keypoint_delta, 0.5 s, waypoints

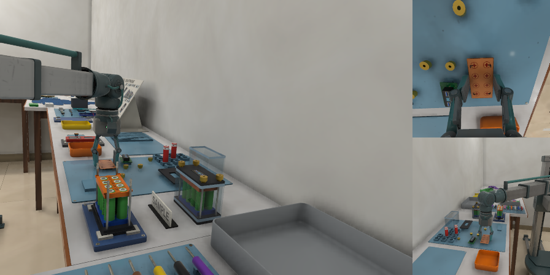R -284 264 841, 0 100 0, -88 0 -48, 45. Base. Camera 1086, 2 19 98, 100 -9 0

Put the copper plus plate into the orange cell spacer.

R561402345495501497505501503 B500500500
